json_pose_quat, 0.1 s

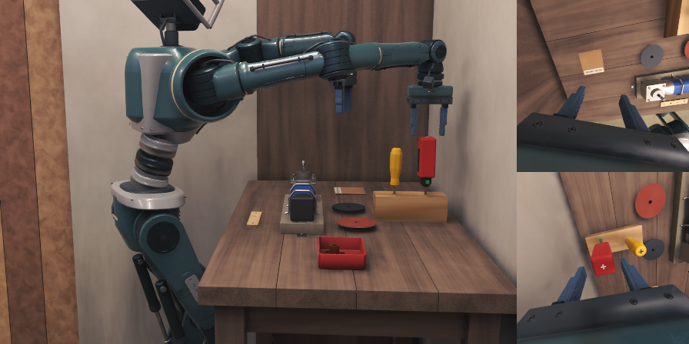R 617 -368 243, 0 0 -100, -87 49 0, 62. L 583 -4 278, 0 0 -100, -79 -61 0, 62. Base. Camera -504 -1701 448, 42 89 -18, 91 -42 0
{"right": {"position": [0.617, -0.368, 0.243], "rotation": [0.000, -0.504, 0.864, -0.001], "gripper": 0.062}, "left": {"position": [0.583, -0.004, 0.278], "rotation": [0.001, 0.896, -0.443, 0.001], "gripper": 0.062}, "base": [0.000, 0.000, 0.000]}

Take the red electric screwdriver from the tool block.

{"right": {"position": [0.618, -0.367, 0.198], "rotation": [0.000, -0.506, 0.863, -0.002]}}
